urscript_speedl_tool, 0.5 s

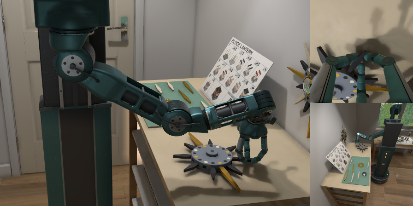R 334 712 1242, 1 100 0, 4 0 -100, 19, tips 0 -19 152, 14 8 152, -16 9 153. Base. Camera 742, 1 39 92, 100 -2 0

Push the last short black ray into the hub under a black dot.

speedl(in_tool([-0.032, -0.003, 0.000, 0.00, 0.00, 0.00]), a=5)
rq_move(248)
set_thumb([0.000, 0.000, 0.000])
set_index([0.000, 0.000, 0.000])
set_middle([0.000, 0.000, 0.000])
set_base([0.000, 0.000, 0.000])
